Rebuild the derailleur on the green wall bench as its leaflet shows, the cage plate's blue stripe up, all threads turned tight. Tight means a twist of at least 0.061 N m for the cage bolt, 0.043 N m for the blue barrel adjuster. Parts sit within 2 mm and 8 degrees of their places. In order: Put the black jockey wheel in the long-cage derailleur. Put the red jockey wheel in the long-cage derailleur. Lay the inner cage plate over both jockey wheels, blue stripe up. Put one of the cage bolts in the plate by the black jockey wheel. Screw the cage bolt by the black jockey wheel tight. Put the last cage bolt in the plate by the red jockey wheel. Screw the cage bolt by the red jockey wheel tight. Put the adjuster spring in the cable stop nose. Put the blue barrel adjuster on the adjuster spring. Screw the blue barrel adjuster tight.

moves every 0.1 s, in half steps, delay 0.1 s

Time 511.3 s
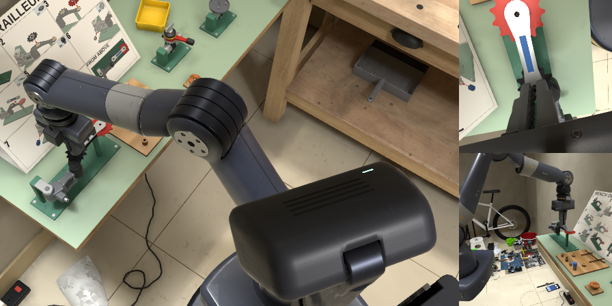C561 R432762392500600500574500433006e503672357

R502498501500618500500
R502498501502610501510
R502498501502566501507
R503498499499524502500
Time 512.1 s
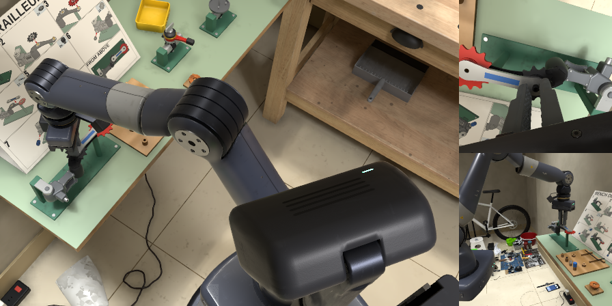C561 R432762392499600500499500400013e503672357

R503498499500388500500
R502498501500384500500
R502498501500386500500
R503498499500386500500
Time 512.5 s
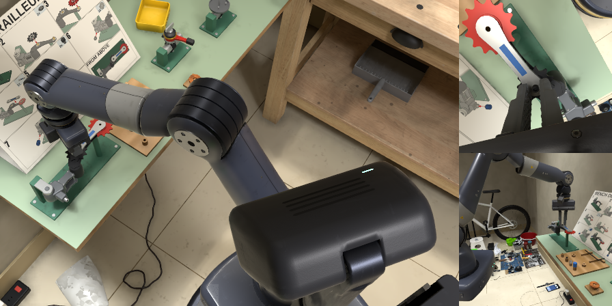C561 R432762392499600500570500428013e503672357

R503498499500386500500
R503498499499386502500
R503498499499386502500
R502498501500386500500
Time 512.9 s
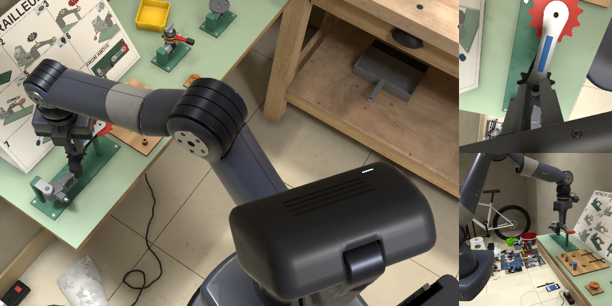C561 R432762392499600500598501518013e503672357

R502500501500386500500
R503500499500384500500
R503498499500386500500
R503498499500384500500
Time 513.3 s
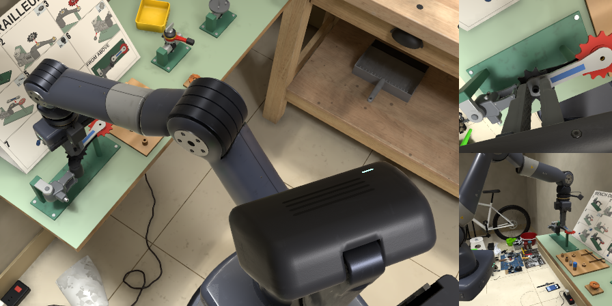C561 R432763392499600500559501580013e503672357

R503498499500386500500
R502498501500388500500
R502498501500386500500
R503498499500386500500
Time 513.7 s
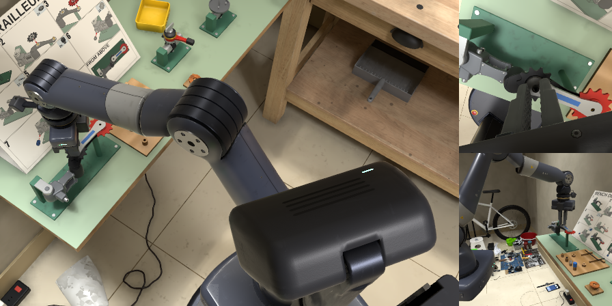C561 R432762392500600500476500597013e503672357

R503498499499386502500
R503498499499386502500
R502498501502386501500
R502498501502386501500
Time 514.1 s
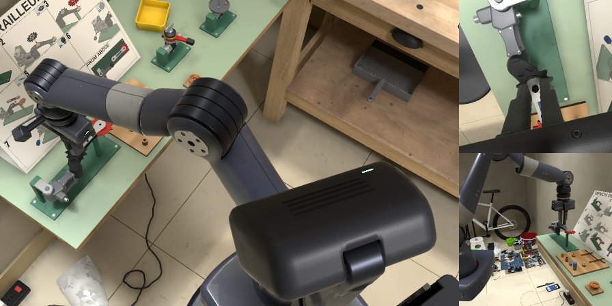C561 R432762392499600499406499535013e503672357

R503498499500384500500
R503498499500392500500
R501500498500432500500
hold
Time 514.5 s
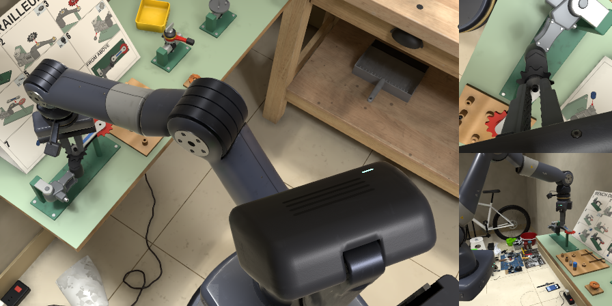C561 R432762392499600500408499462013e503672357

R502498501
hold
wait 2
R503498499500500500487
hold
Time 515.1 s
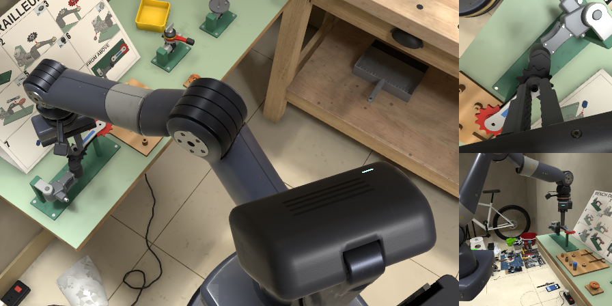C561 R432762392499600500412499453013e503672357

hold
hold
R501498498499526502500
R501498498499574502500
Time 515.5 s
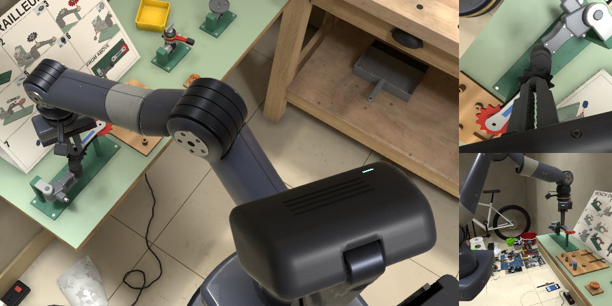C561 R432762392500600500411500455006e503672357

R501498498500608500500
R500498500500616500500
R500498500500618500500
R500498500500618500500
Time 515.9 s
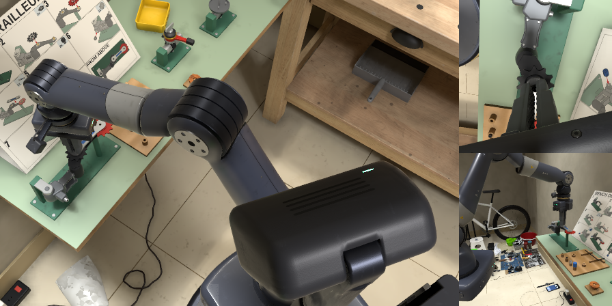C561 R432762392499600500402500521006e503672357

R500498500500618500500
R500498500501620503500
R500498500501622503500
R500498500500618500500
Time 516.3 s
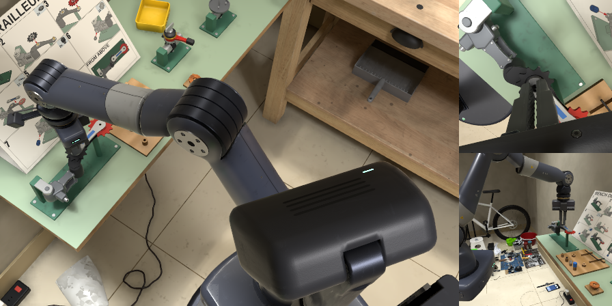C561 R432762392499600500455500589006e503672357

R500498500500616500500
R500498500499618502500
R500498500501618503500
R500498500502620501500
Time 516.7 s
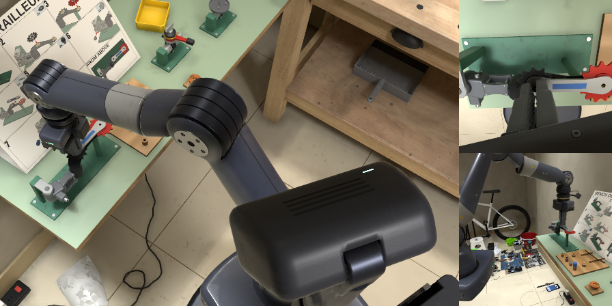C561 R432762392499600500551501586006e503672357

R500498500500618500500
R500498500499620502500
R500498500499620502500
R500498500502618501500
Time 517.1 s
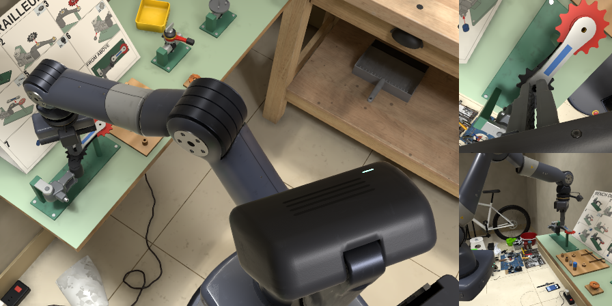C561 R432762391500600500597500525006e503672357

R500498500502620501500
R500498500499620502500
R500498500499618502500
R502498501500618500500
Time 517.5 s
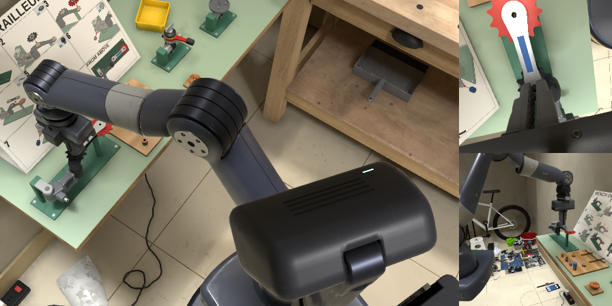C561 R432762391499600500580500439006e503672357

R502498501502616501500
R502498501502616501500
R500498500500590500510
R500498500500546500507
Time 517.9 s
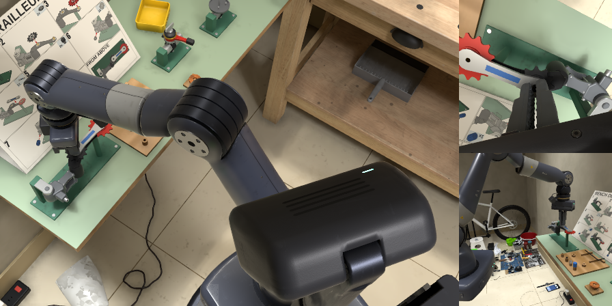C561 R432762392499600500503500400006e503672357

R503500499
hold
R503498499500472500500
R502498501500426500500
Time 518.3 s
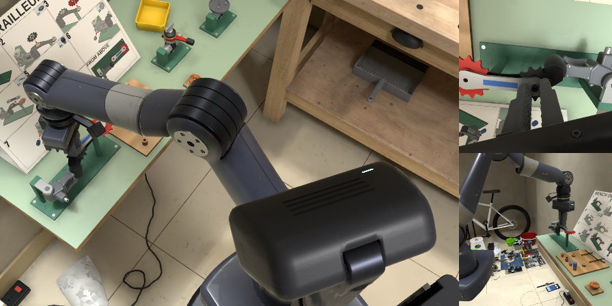C561 R432763391499600500483500401013e503672357

R502498501500396500500
R503498499499388502500
R503498499499384502500
R504498500500384500500
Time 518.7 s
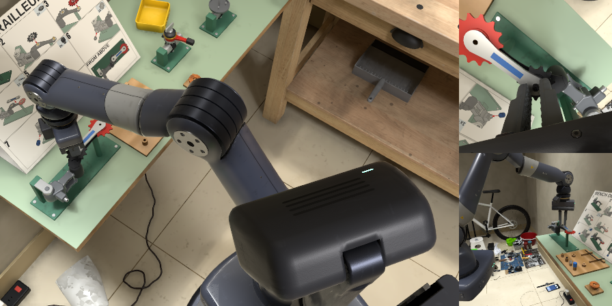C561 R432763391499600500559500419013e503672357

R503498499500386500500
R503498499500386500500
R502498501500384500500
R502498501500384500500
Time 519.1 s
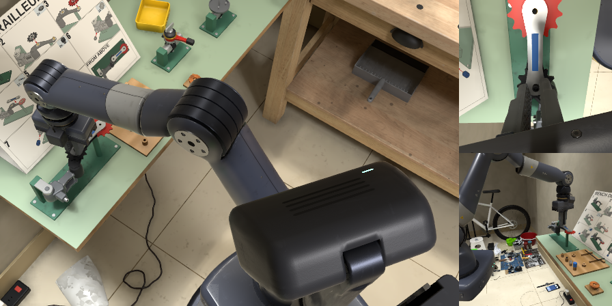C561 R432762391499600500598501481013e503672357

R503500499500384500500
R503500499500386500500
R503498499500386500500
R502498501500386500500
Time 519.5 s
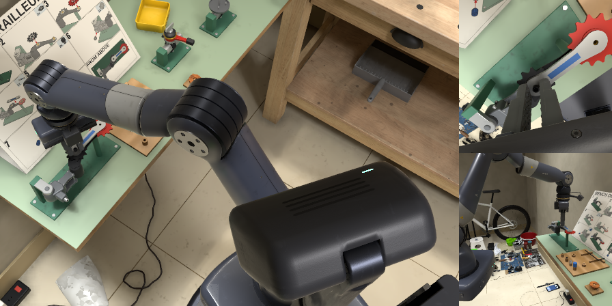C561 R432763391499600500577501564013e503672357

R502498501500384500500
R503498499500384500500
R503498499500384500500
R503498499500384500500
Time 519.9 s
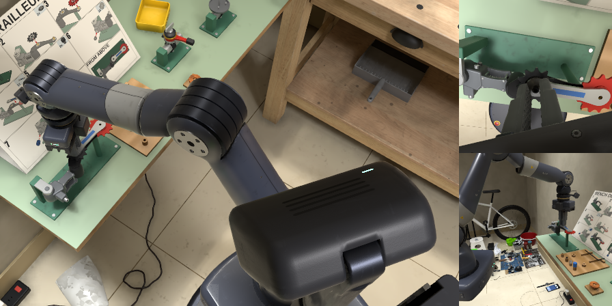C561 R432763392499600500501500600013e503672357

R502498501500386500500
R503498499500386500500
R504498500500384500500
R503498499500386500500
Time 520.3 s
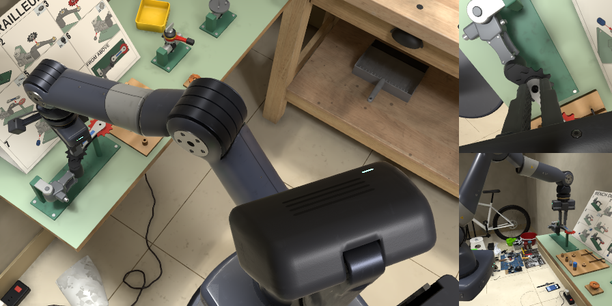C561 R432762392499600500424500565013e503672357

R502498501500384500500
R502500501499384502500
R502498501499412502500
R503498499500458500500
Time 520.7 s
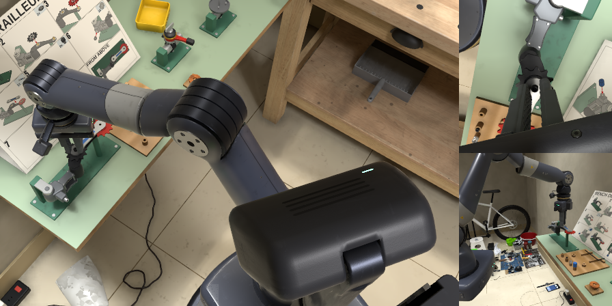C561 R432763392499600500401499483013e503672357

hold
hold
hold
R502498501500500500487
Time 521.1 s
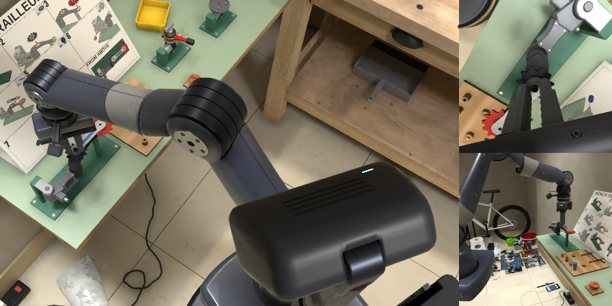C561 R432763392499600500406499465013e503672357

hold
hold
hold
R503498499501528503500
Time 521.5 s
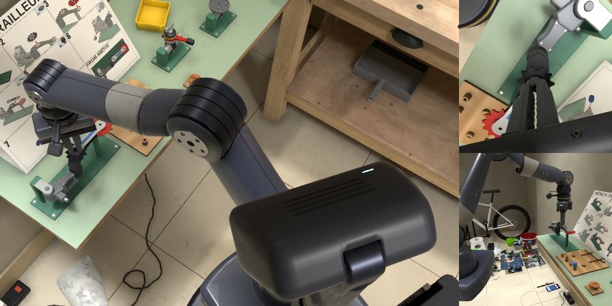C561 R432762392500600500406500465007e503672358

R503498499502574501500
R503498499500606500500
R503498499500616500500
R503498499500616500500
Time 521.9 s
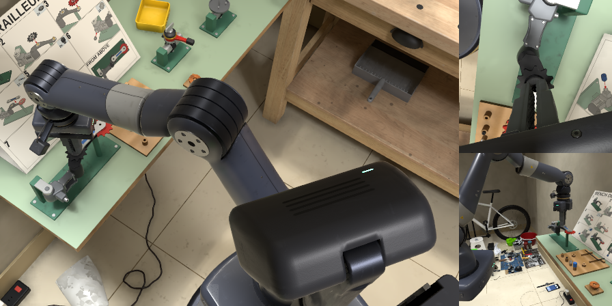C561 R432763392499600500401499513006e503672357

R501498498499618502500
R500498500499618502500
R500498500500618500500
R500498500500618500500
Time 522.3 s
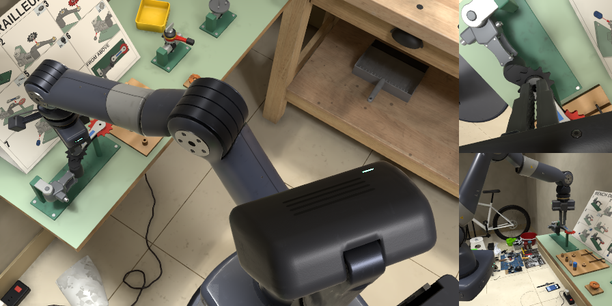C561 R432763392499600500447500585006e503672357

R500498500499620502500
R500498500499618502500
R500498500500618500500
R500498500502618501500
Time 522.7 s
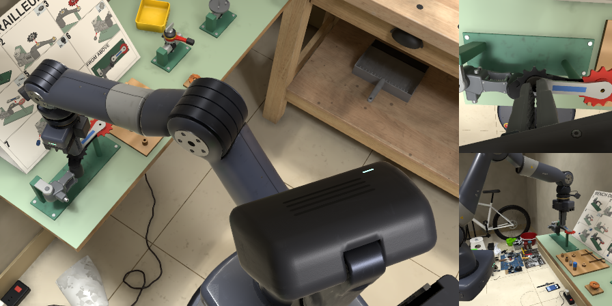C561 R432763391499600500533501594006e503672357

R502498501502618501500
R502498501499618502500
R502498501499616502500
R502498501500616500500
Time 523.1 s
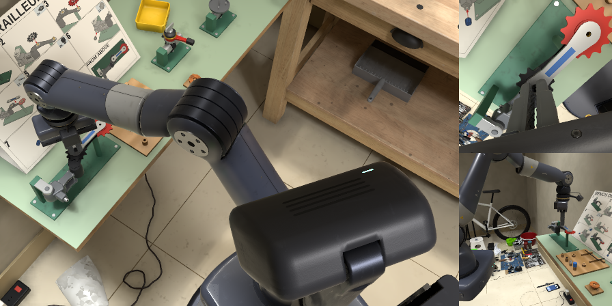C561 R432763391499600500595501532006e503672357

R502498501500618500500
R502498501502618501500
R502498501502616501500
R502498501500618500500
